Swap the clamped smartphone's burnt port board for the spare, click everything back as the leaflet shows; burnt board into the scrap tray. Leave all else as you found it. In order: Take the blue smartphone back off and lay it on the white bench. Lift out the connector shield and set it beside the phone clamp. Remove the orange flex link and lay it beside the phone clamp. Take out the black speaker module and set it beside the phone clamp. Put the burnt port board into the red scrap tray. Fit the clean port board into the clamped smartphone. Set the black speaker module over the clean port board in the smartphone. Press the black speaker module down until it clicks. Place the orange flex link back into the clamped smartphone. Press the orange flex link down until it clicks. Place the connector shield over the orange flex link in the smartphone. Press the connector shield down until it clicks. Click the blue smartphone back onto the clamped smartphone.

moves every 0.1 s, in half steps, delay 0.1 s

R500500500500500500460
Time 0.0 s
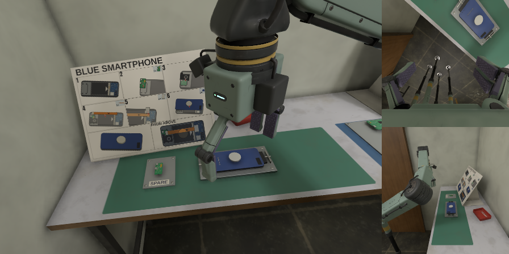C537 R513554305500600502574499567120e594530318

R500500506504508501460
R501500519509520505460
R503502536513528506460
R505502551514530508460
R504506563514530508463
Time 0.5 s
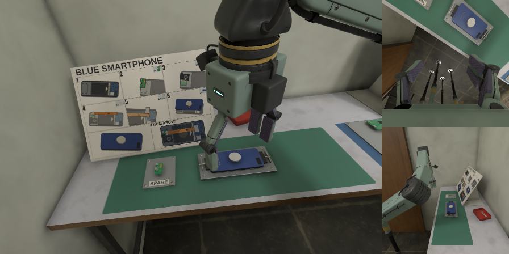C537 R513555311498599510585497553088e598528316

R506514572515532506500
R505526574515532506500
R505536576517532507500
R505552576516530508500e521520508
R503570573514530508500e519530513
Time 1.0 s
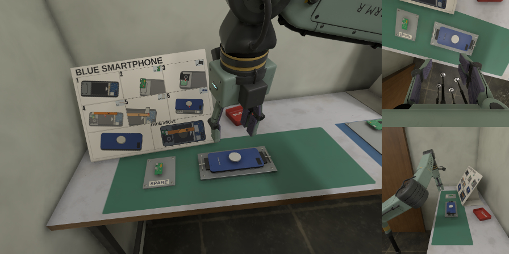C537 R514562330497597524596497527060e603529316

R504584569514528508500
R503586559513524506500
R503574544509518505500
R500558531507512504500
R500534516503508503500
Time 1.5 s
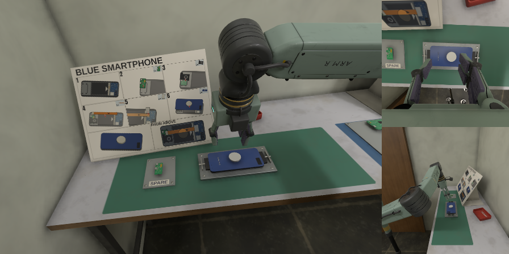C537 R515582344498594533600500508060e606536319

R501514504502504501500
hold
hold
R500498500500500500488
R506500502496500501500
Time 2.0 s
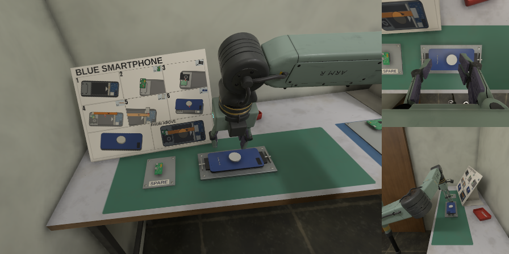C537 R515583345498594534600500506060e606537319

R512504503492498500500
R519520505490498499500
R522536504490500499500
R519548505490500499500
R512548503492500500500
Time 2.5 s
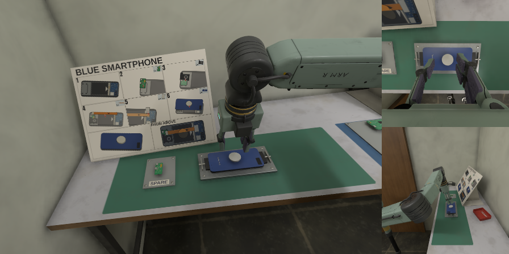C537 R519589346498596527600500506048e610541320

R506542502492500498500
R502532501494500498497
R500522500
R500516500
R500508500
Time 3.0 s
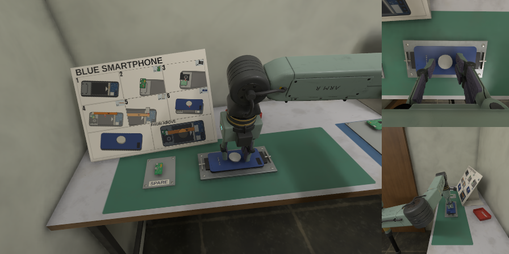C537 R520597346499597523600500507045e610545322

R500506500
hold
R500500500500500500475
hold
hold
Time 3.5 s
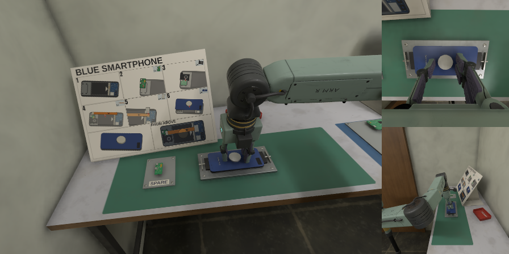C537 R520598346499597523600500506042e611545322

hold
hold
hold
hold
hold
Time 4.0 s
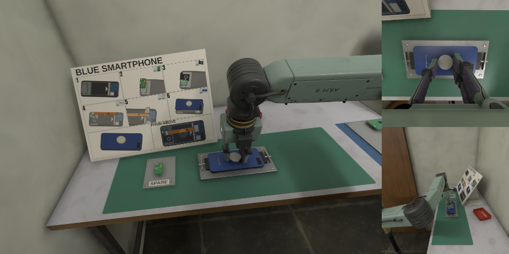C537 R520598346499597523600500506032e611545322

hold
R500498500
R500494500
R500488500
R500478500
R500470500
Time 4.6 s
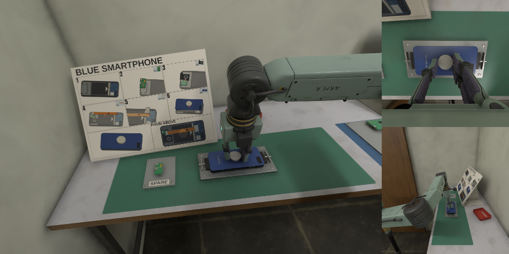C537 R520596346499597523600500506032e610544322

R500472500
R500484500
hold
hold
R515498500e515508500
R532494502
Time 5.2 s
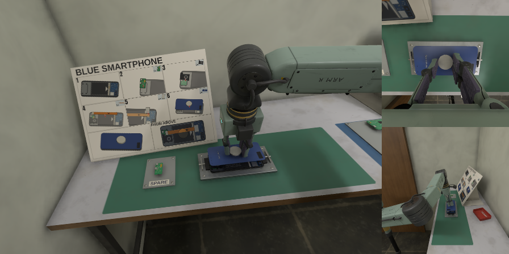C537 R520592346499597523600500507032e611543321

R555494504
R569494504
R581496505
R588500505
R590504505
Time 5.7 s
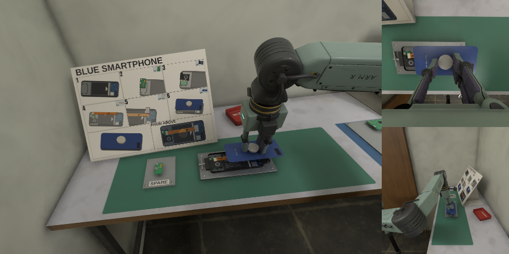C537 R537591347498597523600500507032e628545315

R590508505
R590514505
R588518505e569530458
R579520505
R569522504
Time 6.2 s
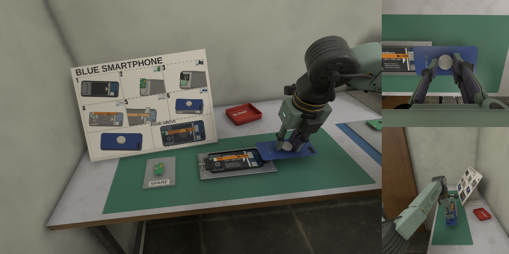C537 R560594349498597523600500507032e646551304

R547520504
R531518502
R514520502
R504522499
R500520500
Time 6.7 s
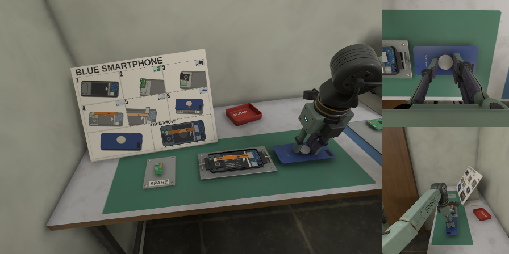C537 R569599349499597522600500507032e652555300

R500514500
R500508500
R500504500499500502514
R500502500
hold
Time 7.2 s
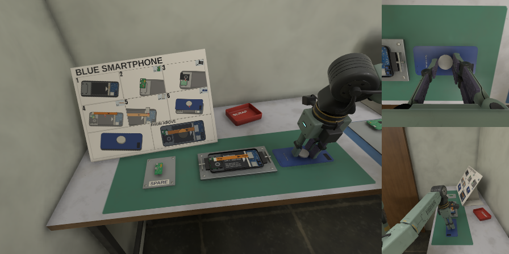C537 R569602349498597522600500507033e652556300

hold
hold
hold
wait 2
R500496500
R500490500
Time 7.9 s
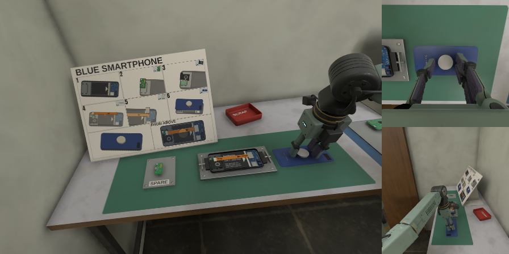C537 R569602349498597522600500507046e652556300

R500484500
R498482499500498500500
R494482500499484498500
R489486501499470498500
R481490501499462498500
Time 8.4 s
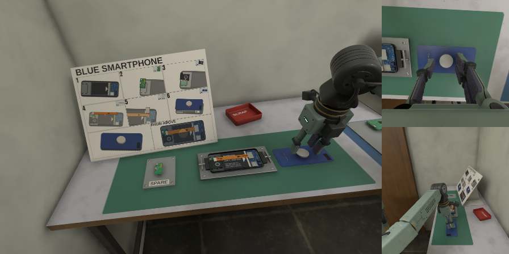C537 R568598349497598522599500517046e651555301

R475492502497460497482
R468490502497460497500
R467492501499460498500
R465492501499460498500
R465494499499460498500
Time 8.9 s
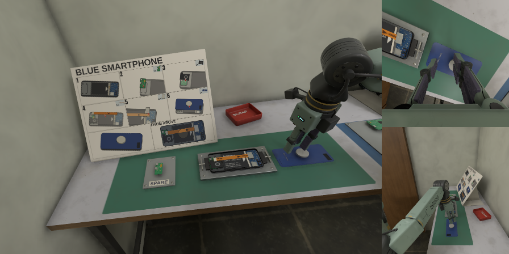C537 R560595350492598517586498550028e647556306

R465494501497460497500
R465496501497460497500
R465496501499460498500e471510525
R467498501499460498500e473514524
R464498503499460498500
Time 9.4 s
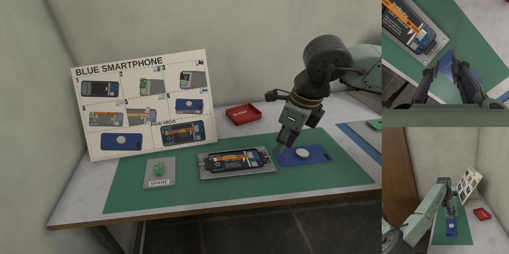C537 R551594350489599512563497578028e639557312

R465500501497462497500
R465502501499460498500
R467504501499460498500
R467504501499460498500
R465504501497460497500
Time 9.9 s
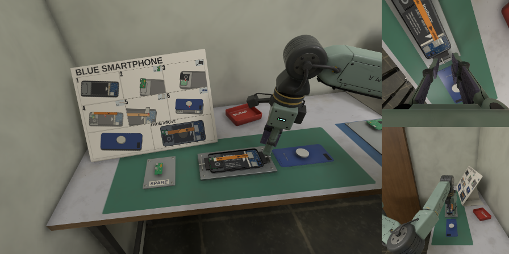C537 R542595350489599506531498595028e631559317

R464504503497462497500
R465506501498462499500
R469506500498466499500
R475506502499470498500
R481504501501480498500
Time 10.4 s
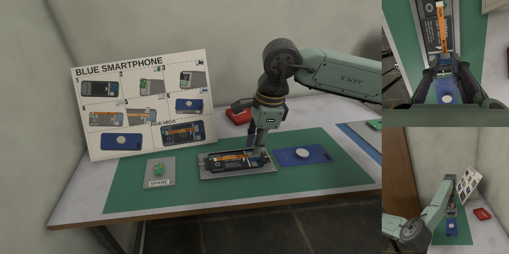C537 R534596351490599500500500600028e622560322

R487502501500486500500e489492503
Re499486498
R498500499
hold
hold
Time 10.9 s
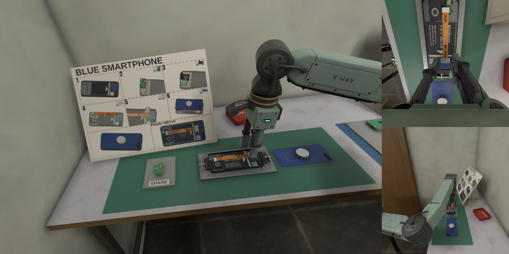C537 R532596351490599499494500600028e621558322

R500510500500502500500
R500520500500504500500
R500522500
R500514500
R500508500
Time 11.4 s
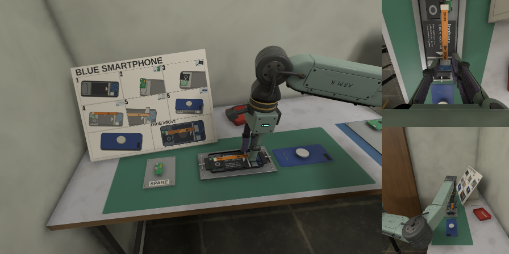C537 R532600350490599499496500600028e621560322

R499508502
hold
hold
R500506500500500500497
hold
hold
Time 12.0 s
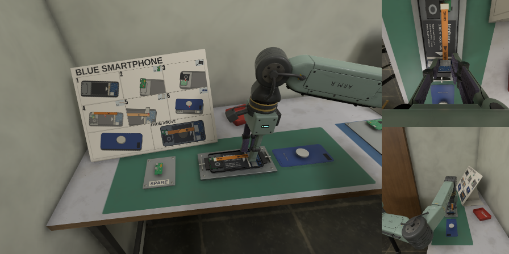C537 R532600350490600500496499600025e621560322

hold
hold
R500506500500500500490
R500506500500500500490
R500506500498500499490
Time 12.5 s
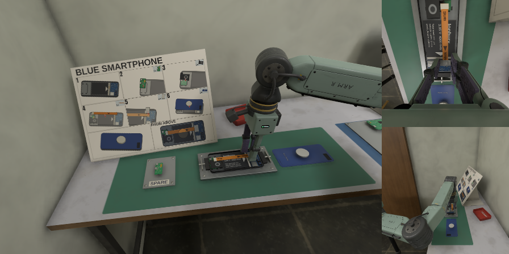C537 R532600350490599500496500600024e622560322

hold
hold
hold
R500504500
R500500500
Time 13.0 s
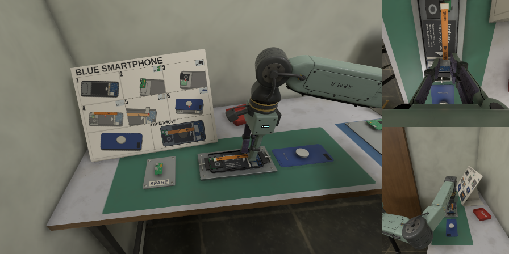C537 R532600350490599500496500600023e621560322

R500496500
R500492500
R500488500
R500484500
R500482500
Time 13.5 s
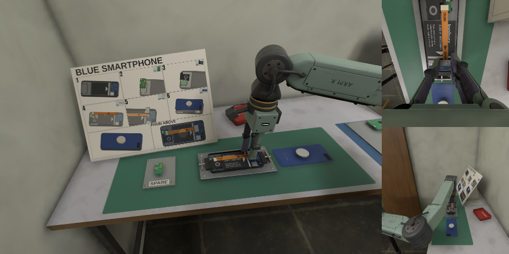C537 R532598351490599499496501600023e621559322

R500488500
hold
hold
R506498485
R515498467
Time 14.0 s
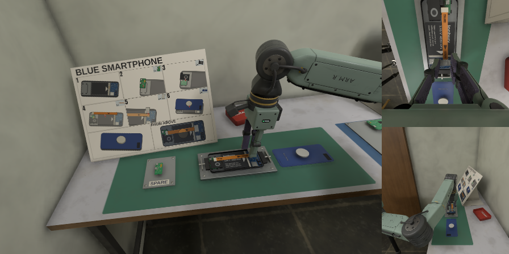C537 R532596350490599499496501600023e621558322

R526500443
R532504428500498500500
R533510424
R531514430e540516482
R522516448
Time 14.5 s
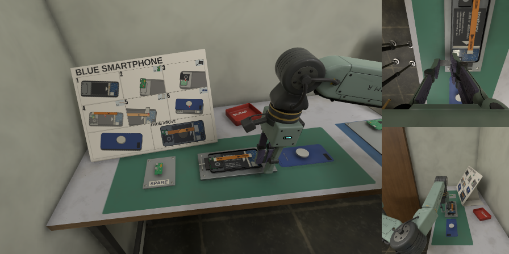C537 R540598333490599500495499600023e633560317

R513514466
R507518483
R503518495
R500518500
R500512500
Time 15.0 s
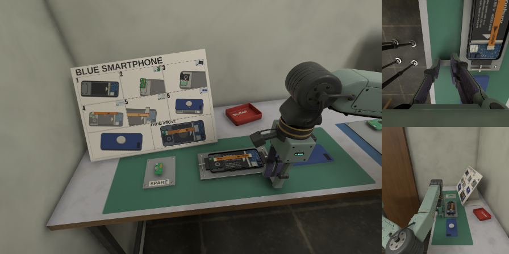C537 R542602328490600499495500600023e635562316

hold
R499504502500500500510
R499502502500500500507
hold
hold
